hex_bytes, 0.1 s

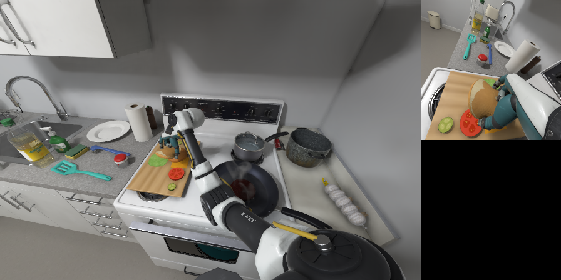R -187 472 521, -14 97 -18, -83 -2 55, 48, tips 15 3 124, 15 88 122, 6 44 73, -10 41 65, -22 39 58. Base. Head -33 37. Camera 619, 0 61 79, 100 0 0

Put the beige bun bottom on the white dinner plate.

76275F7577C982286E84B800800800800800800800800800800800800800800800800800800800800
